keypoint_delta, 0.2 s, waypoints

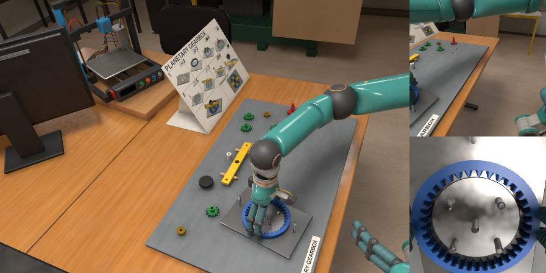R 73 798 578, 1 100 2, -56 2 -83, 125, tips 0 -75 146, 12 68 146, -12 68 146. L 300 617 379, 14 26 96, 99 5 -15, 126, tips 0 75 145, 12 -74 147, -12 -74 147. Base. Camera 1575, -8 65 76, 99 12 0

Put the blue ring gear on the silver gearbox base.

R500503500492499488508499513t500516505i500488502m500489502
